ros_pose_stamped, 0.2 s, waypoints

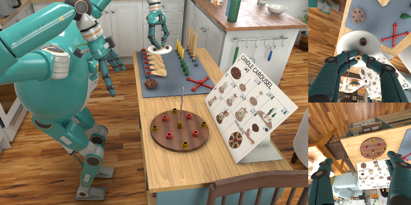R 333 -387 339, 34 0 -94, 0 100 0, 126, tips 0 -75 146, 12 74 147, -12 74 147. L 470 35 285, 16 -24 -96, 85 53 1, 8, tips 0 13 145, 12 -13 147, -12 -11 146. Base. Camera 473 -1032 728, -2 80 -60, 100 3 1
right_pose: {position: {x: 0.3333, y: -0.3866, z: 0.3391}, orientation: {x: -0.002, y: 0.985, z: 0.000, w: 0.175}}
right_gripper: {position: 0.1261}
right_thumb: {thumb_x: 0.0000, thumb_y: -0.0749, thumb_z: 0.1456}
right_index: {index_x: 0.0115, index_y: 0.0737, index_z: 0.1467}
right_middle: {middle_x: -0.0115, middle_y: 0.0736, middle_z: 0.1467}
left_pose: {position: {x: 0.4698, y: 0.0350, z: 0.2851}, orientation: {x: 0.481, y: 0.864, z: -0.068, w: 0.128}}
left_gripper: {position: 0.0080}
left_thumb: {thumb_x: 0.0000, thumb_y: 0.0131, thumb_z: 0.1453}
left_index: {index_x: 0.0115, index_y: -0.0126, index_z: 0.1466}
left_middle: {middle_x: -0.0115, middle_y: -0.0114, middle_z: 0.1465}
base: {forward: 0.0000, left: 0.0000, turn_left: 0.000}

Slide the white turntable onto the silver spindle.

right_pose: {position: {x: 0.3338, y: -0.3868, z: 0.3388}, orientation: {x: -0.002, y: 0.985, z: 0.000, w: 0.174}}
left_pose: {position: {x: 0.4703, y: 0.0348, z: 0.2850}, orientation: {x: 0.482, y: 0.864, z: -0.068, w: 0.128}}
left_gripper: {position: 0.0000}
left_thumb: {thumb_x: 0.0000, thumb_y: 0.0080, thumb_z: 0.1434}
left_index: {index_x: 0.0115, index_y: -0.0091, index_z: 0.1454}
left_middle: {middle_x: -0.0115, middle_y: -0.0074, middle_z: 0.1456}
base: {forward: 0.0119, left: 0.0020, turn_left: -0.097}
